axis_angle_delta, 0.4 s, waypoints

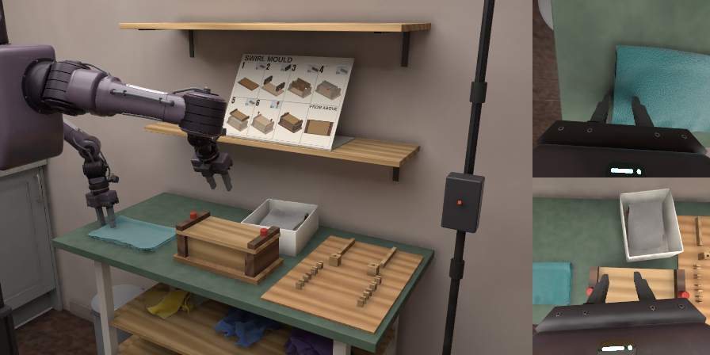R 525 -309 1095, 47 1 -88, 8 -100 4, 44. L 501 169 881, 0 -16 -99, 3 -99 16, 39. Base. Camera -702 -1145 1588, 84 46 -30, 48 -88 0

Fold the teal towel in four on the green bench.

right position: -0.1 0.0 0.0; rotation: -0.62 -0.79 0.02 0.6; gripper: 4.3
left position: 0.0 0.0 -0.2
base: 0.0 0.1 0.0
